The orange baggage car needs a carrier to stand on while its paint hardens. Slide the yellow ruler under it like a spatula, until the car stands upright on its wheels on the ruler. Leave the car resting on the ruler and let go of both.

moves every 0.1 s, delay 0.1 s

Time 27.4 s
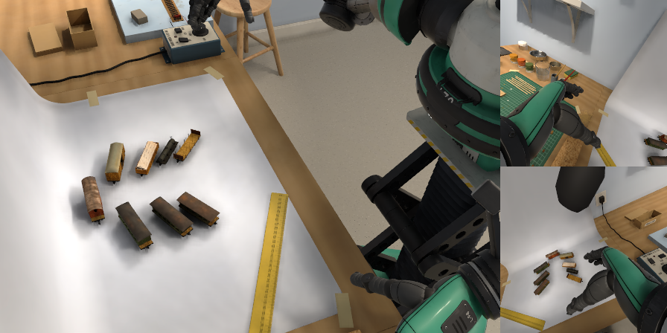C546 R486620464495566425405519523096t515488623i521606624m504606625r487607622l472604602e558648529 L526629313426559534544503590096t515512623i521394624m504394625r487393622l472396602e614674337

hold
Rm500498500
Ri498500500m500481499r500489501l500498501
Ri496500500m500456485r500458494l502476507
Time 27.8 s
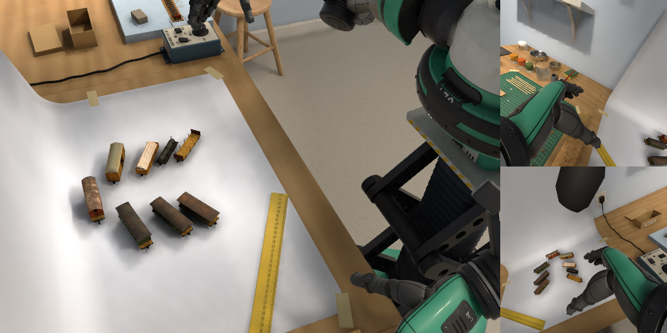C546 R486620464495566425405519523096t515488623i521606624m504605625r487606622l472604602e558648529 L526629313426559534544503590096t515512623i521394624m504394625r487393622l472396602e614674337

Ri495500500m502445462r502437467l506446496
Rm502460457r503450448l507439468
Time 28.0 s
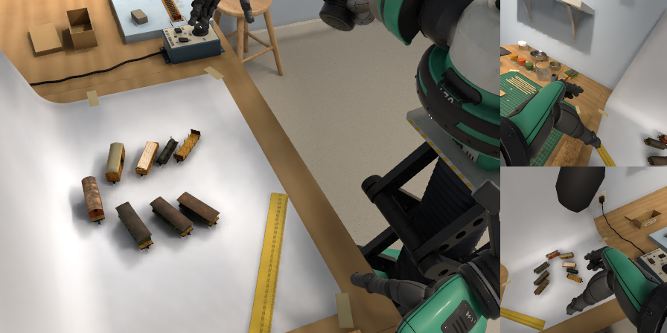C546 R486620464495566425405519523085t515488623i518605624m504571617r487576620l473588608e558648529 L526629313426559534544503590096t515512623i521394624m504394625r487393622l472396602e614674337

Ri498500500m502483470l505462455
Rl501489465
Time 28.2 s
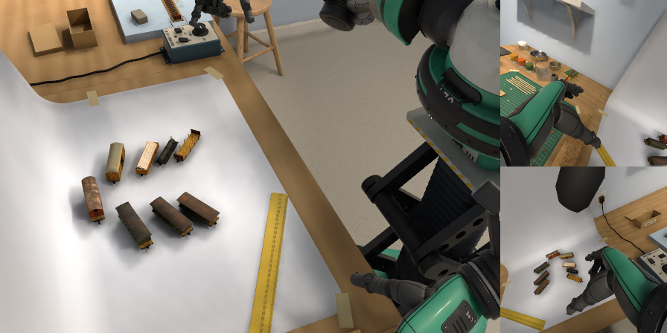C546 R486620464495566425405519523072t515488623i516604624m506545585r490540580l478541586e558648529 L526629313426559534544503590096t515512623i521394624m504394625r487393622l472396602e614674337

Rm500499494l500501487
Rm500500495r500500498l501500496
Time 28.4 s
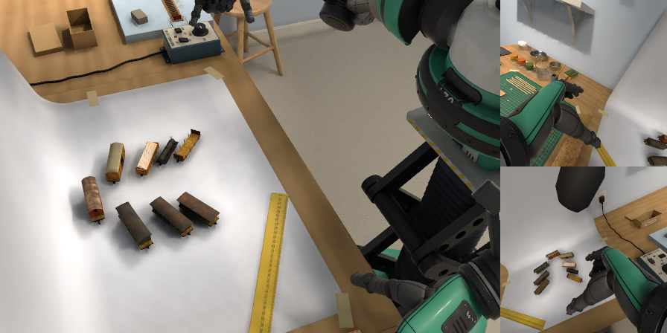C546 R486620464495566425405519523071t515488623i515605624m506543579r490539571l478538564e558648529 L526629313426559534544503590096t515512623i521394624m504394625r487393622l472396602e614674337

Rr500501496l501501497 Lm500502500
Rl500501497 Li498500500m500519499r500511501l500502501
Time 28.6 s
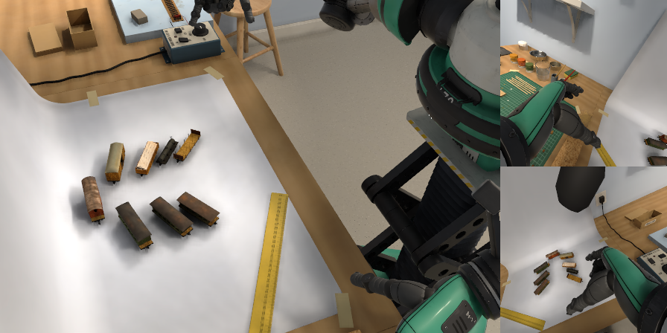C546 R486620464495566425405519523072t515488623i515605624m506543575r490539570l479538562e558648529 L526629313426559534544503590096t515512623i521394624m504394625r487393622l472396602e614674337

Rr500501497 Li496500500m500544485r500542494l502524507
Li495500500m502555462r502563467l506554496
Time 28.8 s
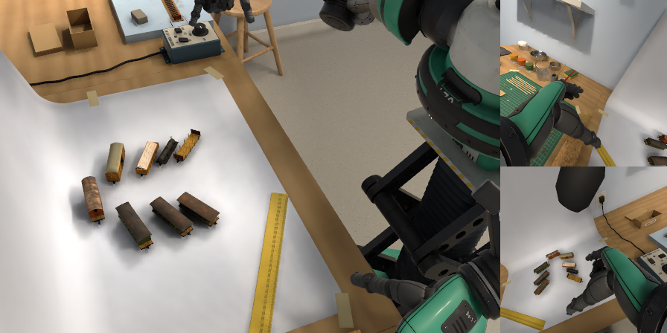C546 R486620464495566425405519523072t515488623i515606624m506544574r490540567l479539560e558648529 L526629313426559534544503590096t515512623i520394624m504407625r487401622l472398603e614674337

Lm502540457r503550448l507561468
Li498500500m502517470l505538455
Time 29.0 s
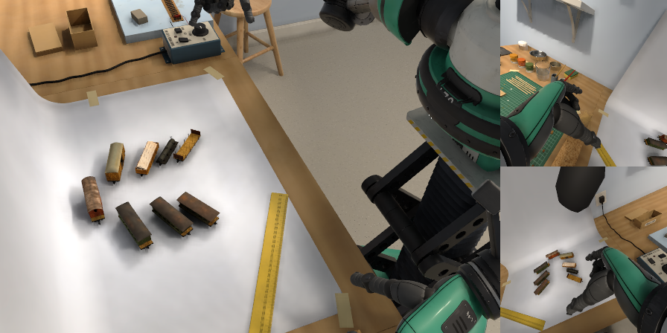C546 R486620464495566425405519523072t515488623i515606624m506544574r490540566l479539560e558648529 L526629313426559534544503590076t515512623i517395624m505448599r488450602l476439605e614674337

Ll501511465
Lm500501494l500500486
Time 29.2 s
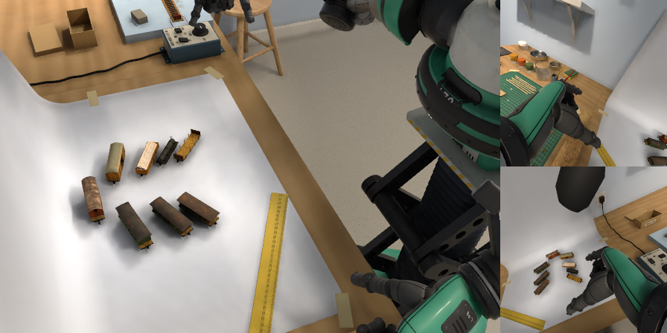C546 R486620464495566425405519523072t515488623i515606624m506544574r490540566l479539560e558648529 L526629313426559534544503590071t515512623i516395624m506456580r490460572l479463570e614674337

Li500501500m500500495r500499495l500498494
R497504495501498501500t500506501i500495501 L498503505498503499500t500494501i500506501
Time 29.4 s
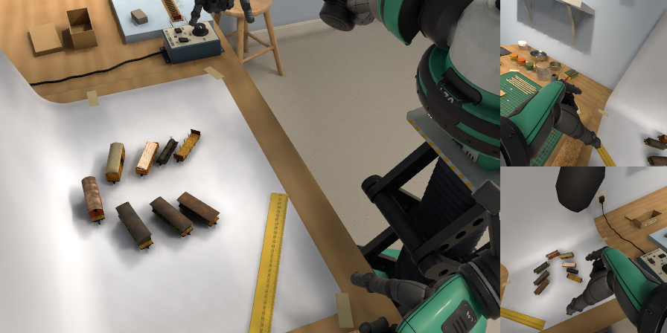C546 R486620464495566425405519523072t515488623i515606624m506544574r490540566l479539560e558648529 L526629313426559534544503590072t515512623i515395624m506457577r490461570l478462563e614674337

R491512487503495502500t500511501i500489501 L495508514494508496500t500489501i500511501
R485521477505492503500t500512501i500488501 L491515524489515494500t500488501i500514498r500500499
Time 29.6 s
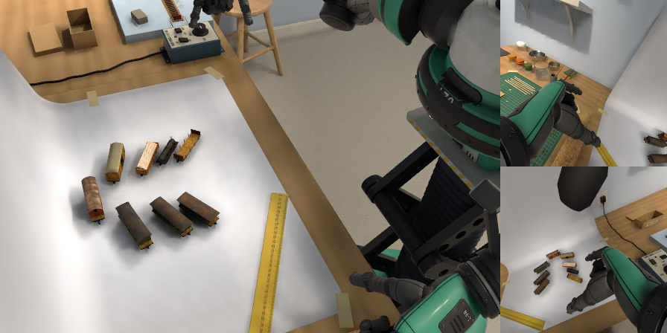C546 R485621463496566425404518521066t515491624i515602625m506544574r490540566l479539560e558648529 L526630315428560535546504588066t515509624i516399625m506457574r490460567l478461560e614674337

R479528470507489504500t500513500i500487500 L487520533485520492500t500490499i500514492
R475533464508487505500t500512500i500487500 L485524538483523490500t500490493i500514484
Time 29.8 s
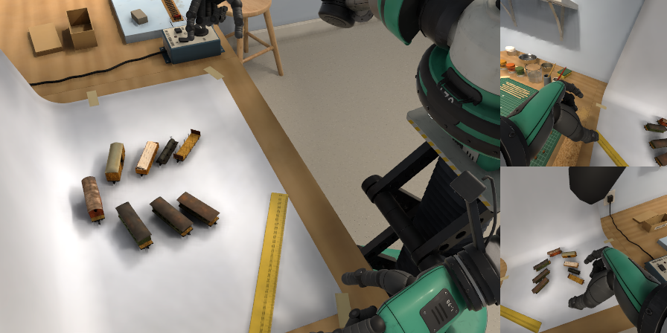C546 R482626457500569428402516515054t515500624i515593625m506544574r490540566l479539560e556646530 L524633321436567537557509582052t515500624i516410624m506457574r490460566l479461560e616674336

R473535461508486505500t500513500i500487500 L484525541482524489500t500487486i500510486
R471535460508485505500t500508500i500493500e471486491 L484525542481525489500t500489484i500503492
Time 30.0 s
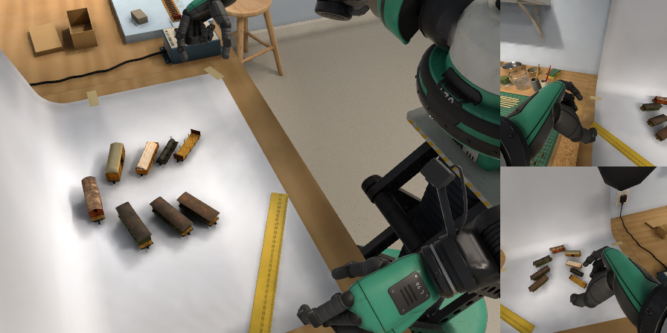C546 R477633450505574433401512506041t515508624i515584625m506544574r490540566l479539560e553643530 L521639329447576538571514569040t515493621i516420613m506457574r490460566l479461560e617673334

R468533460509485506500t500510500i500491500m500500499r500500499l500500499e466500477 L484525542481525490500t500496491i500501497
R465531459509486506500t499500500i500498500m501500500r500499500e463512463 L484526542482525490500t499500498i500500499
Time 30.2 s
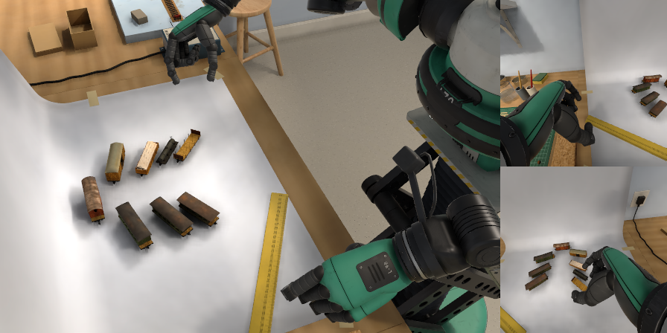C546 R471641442510578438400509495033t515513624i515579625m506544574r490540566l479539560e547639529 L518644338460585535583517553031t516485610i516422608m506457574r490460566l479461560e616671331

R463527458509486506500t500502500i500497500m500500501r500500501 L484526542482525489500t500496500i501505498m500500499r500500499l500500499
R463524458508485506500t500503500i500495500m500500501r500500501 L485526543482525489500t500498498i500501500m501500500r499500500l501500500
